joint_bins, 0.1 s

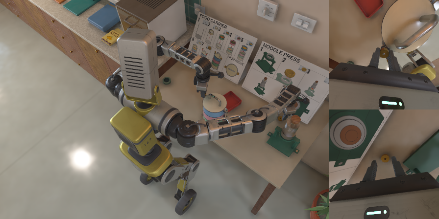R joints 84 41 -104 38 -79 74 -142, 565 -446 48, 1 -1 -100, -67 -75 0, 42. L joints 97 -1 -83 94 97 -96 -147, 338 -88 221, 0 0 -100, -89 -46 0, 23. Torso joints 385. Base. Camera -308 -586 1341, 33 44 -83, 65 -75 -14

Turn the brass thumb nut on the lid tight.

128 128 128 128 128 128 128 97 128 128 128 128 128 128 128 88 128 128 128 128
